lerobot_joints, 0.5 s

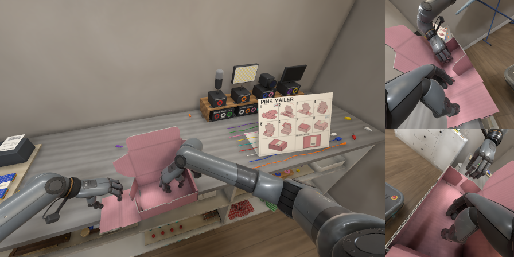R joints 32 34 -47 95 66 -68 -41, 513 -57 821, -1 -11 -99, 5 99 -11, 33, tips 16 22 124, 26 71 124, 6 72 125, -15 72 121. L joints 24 63 -40 107 93 -52 -49, 503 193 864, 2 -7 -100, -23 97 -7, 49, tips 17 -14 124, 27 -80 125, 6 -80 125, -16 -80 121. Torso joints 711. Base. Camera 128 -24 1476, 73 -22 -65, -29 -96 0
{"right_j1.pos": 31.7, "right_j2.pos": 33.9, "right_j3.pos": -46.6, "right_j4.pos": 95.0, "right_j5.pos": 66.1, "right_j6.pos": -67.9, "right_j7.pos": -41.0, "right_grip.pos": 34, "right_thumb_x.pos": 16.5, "right_thumb_y.pos": 21.9, "right_thumb_z.pos": 123.6, "right_index_x.pos": 25.7, "right_index_y.pos": 71.1, "right_index_z.pos": 124.4, "right_middle_x.pos": 5.6, "right_middle_y.pos": 71.8, "right_middle_z.pos": 124.6, "right_ring_x.pos": -14.8, "right_ring_y.pos": 71.8, "right_ring_z.pos": 120.9, "left_j1.pos": 23.9, "left_j2.pos": 63.0, "left_j3.pos": -40.5, "left_j4.pos": 107.0, "left_j5.pos": 92.9, "left_j6.pos": -52.1, "left_j7.pos": -49.1, "left_grip.pos": 51, "left_thumb_x.pos": 16.8, "left_thumb_y.pos": -14.1, "left_thumb_z.pos": 123.5, "left_index_x.pos": 26.5, "left_index_y.pos": -79.6, "left_index_z.pos": 124.7, "left_middle_x.pos": 5.6, "left_middle_y.pos": -79.6, "left_middle_z.pos": 124.6, "left_ring_x.pos": -15.5, "left_ring_y.pos": -79.6, "left_ring_z.pos": 120.8, "t1.pos": 711.1, "forward.pos": 0.0, "left.pos": 0.0, "turn_left.pos": 0.0}

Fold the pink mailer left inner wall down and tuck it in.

{"right_j1.pos": 32.0, "right_j2.pos": 33.3, "right_j3.pos": -47.4, "right_j4.pos": 93.5, "right_j5.pos": 65.6, "right_j6.pos": -67.8, "right_j7.pos": -41.0, "right_grip.pos": 43, "right_thumb_x.pos": 16.6, "right_thumb_y.pos": 21.7, "right_thumb_z.pos": 123.6, "right_index_x.pos": 26.7, "right_index_y.pos": 83.3, "right_index_z.pos": 125.6, "right_middle_x.pos": 5.6, "right_middle_y.pos": 75.5, "right_middle_z.pos": 126.5, "right_ring_x.pos": -15.2, "right_ring_y.pos": 71.9, "right_ring_z.pos": 120.9, "left_j1.pos": 30.8, "left_j2.pos": 54.3, "left_j3.pos": -50.6, "left_j4.pos": 108.7, "left_j5.pos": 74.4, "left_j6.pos": -54.6, "left_j7.pos": -30.6, "left_grip.pos": 51, "left_thumb_x.pos": 16.9, "left_thumb_y.pos": -14.4, "left_thumb_z.pos": 123.5, "left_index_x.pos": 26.8, "left_index_y.pos": -79.7, "left_index_z.pos": 124.7, "left_middle_x.pos": 5.6, "left_middle_y.pos": -79.2, "left_middle_z.pos": 124.6, "left_ring_x.pos": -15.4, "left_ring_y.pos": -79.8, "left_ring_z.pos": 120.9, "t1.pos": 710.4, "forward.pos": 0.0, "left.pos": 0.0, "turn_left.pos": 0.0}
